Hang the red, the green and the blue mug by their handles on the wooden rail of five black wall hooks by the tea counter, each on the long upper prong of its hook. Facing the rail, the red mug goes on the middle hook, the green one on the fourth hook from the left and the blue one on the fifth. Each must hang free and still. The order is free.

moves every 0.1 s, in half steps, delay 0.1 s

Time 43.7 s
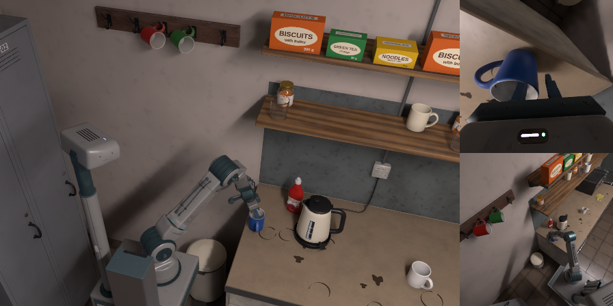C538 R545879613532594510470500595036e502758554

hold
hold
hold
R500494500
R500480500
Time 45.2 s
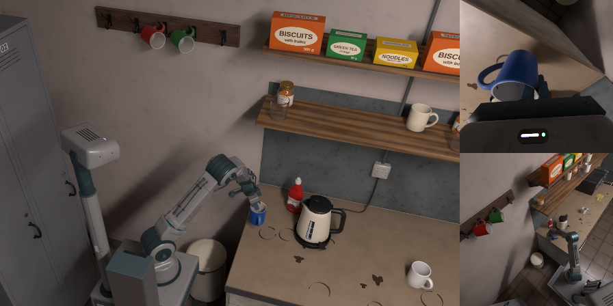C538 R545868613532594510470500595008e499752549

R497450507495490496500
R491430516493480490500e478472481
R482430521490472487500e473472486
R480432526488466484500
R480438526486466483500
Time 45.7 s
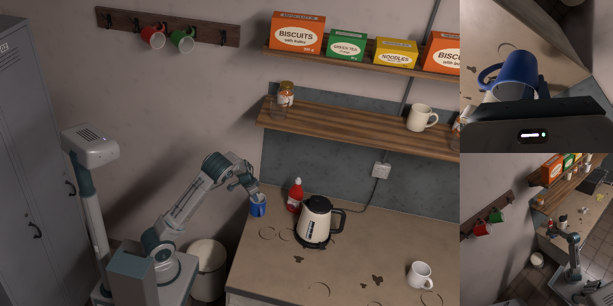C538 R542853617538592510453509588008e494746546

R478444525486466483500
R478446525486466483500
R478448525487466481500
R478448525487466481500
R478448525487468481500
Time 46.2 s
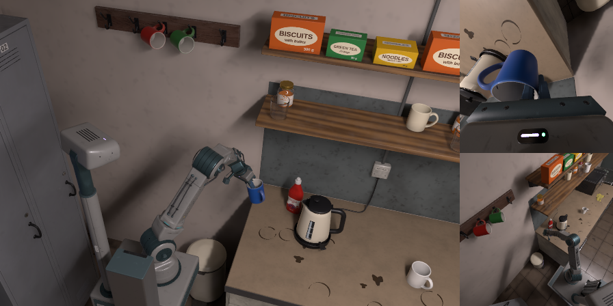C538 R537839624548587513433528568008e486741546

R478448525485468480500
R477448527485468478500
R475446526485468478500e476488496
R476446524485468478500
R476446524485470478500
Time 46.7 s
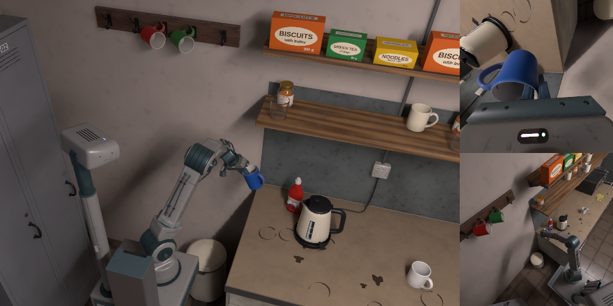C538 R531826630559579517424548543008e479737545

R475444526485470478500
R473442527486470477500
R474442524486470477500
R474442524486470477500
R476442524484470476500
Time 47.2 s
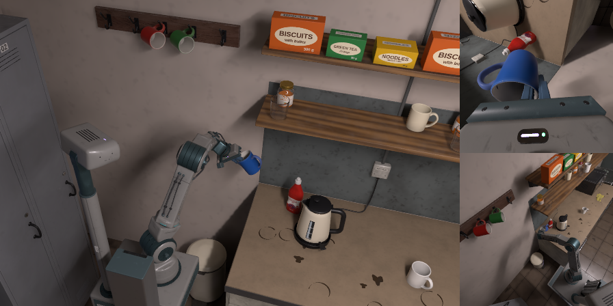C538 R524812637568569524427566516008e471734544

R476440524485472474500
R476438524485472474500
R477434523485472474500
R479434523485472474500
R480434522486474472500e483490488
